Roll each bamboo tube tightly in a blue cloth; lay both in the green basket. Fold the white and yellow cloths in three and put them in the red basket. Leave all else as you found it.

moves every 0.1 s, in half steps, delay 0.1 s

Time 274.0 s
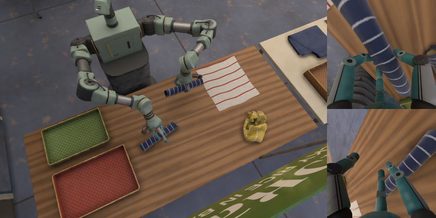C568 R496772315539575446456567560050t500436647i513512655m485508655e409699354 L532767395501600497541497409045t500539648i519482645m481482644e565711458

R478494528536500525500
R479494526538500526500
R479494526536500525500
R481496525534500525500
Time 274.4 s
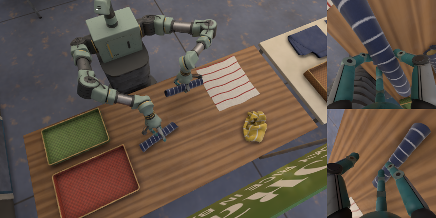C568 R493772319528588462448547571050t500436647i513512655m485508655e410697356 L532767395501600497541497409045t500539648i519482645m481482644e565711458

R483498523530500522500
R486498520525500519500
R489496516520500514500
R492496511513500509500
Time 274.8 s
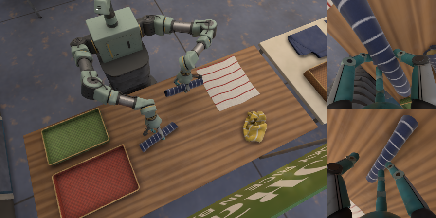C568 R491772323517596476443529577050t500436647i513512655m485508655e414699356 L532767395501600497541497409045t500539648i519482645m481482644e565711458

hold
R495498503
hold
hold
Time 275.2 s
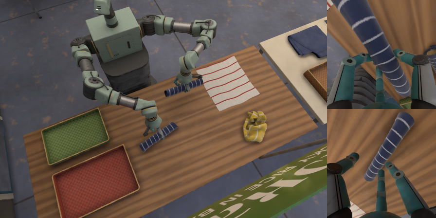C568 R490772323514597481443524578050t500436647i513512655m485508655e415700357 L532767395501600497541497409045t500539648i519482645m481482644e565711458

Rm499501500
Rt500497501i509505502m491505502
Rt500491501i528514501m472516501
Rt500485501i546523496m456526496
Rt500488500i545522492m458525492
Rt500491499i535517490m467520490
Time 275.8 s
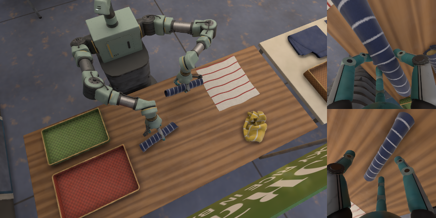C568 R490772323514597481443524578106t500423648i545528656m454526656e415700357 L532767395501600497541497409045t500539648i519482645m481482644e565711458

hold
hold
hold
R498504500502500500500t500505500i497498499m502499499
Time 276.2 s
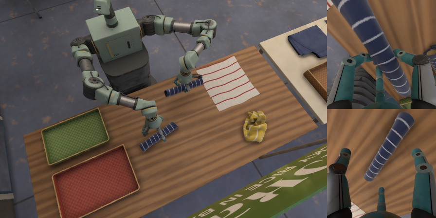C568 R490772323514597481443524578142t500417647i571541647m430541648e415700357 L532767395501600497541497409045t500539648i519482645m481482644e565711458

R500510500504500503500t500513499i490494499m510494499
R500520498507500505500t500512499
R502526498509500506500t500510499i491495499m508495499
R503532496511502508500t500507500i490495500m509495500
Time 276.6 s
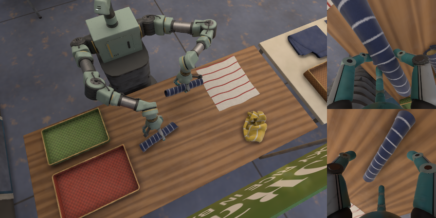C568 R490774323513598483442521579124t500430646i561535647m439535647e416702357 L532767395501600497541497409045t500539648i519482645m481482644e565711458

R503538496513502509500t500505500i489494500m510494500
R503538496513502509500t500505500i491495500m510494500
R500540498513500509500t500506500i496497500m504498500
R500540500511500508500t500507500i497498500m503498500
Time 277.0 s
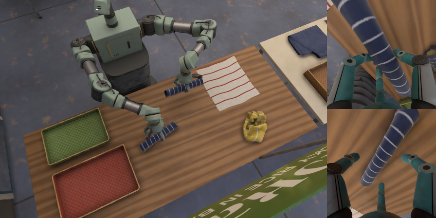C568 R491780322508599489442513581102t500437646i550529647m450529647e422709358 L532767395501600497541497409045t500539648i519482645m481482644e565711458

R498540500509500508500t500498500i497498500m503498500
R498540502t500503501i489494500m512493500
R498540502t500504500i499500500m501500500
R495536503t500507500i496498500m504498500
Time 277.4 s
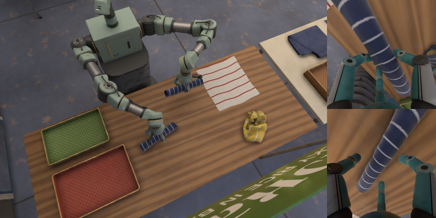C568 R491787322504600494442507581090t500441647i543525647m457525647e427716359 L532767395501600497541497409045t500539648i519482645m481482644e565711458

R495534503t500503500i505503500m495503500
R495526503
R496520501
hold
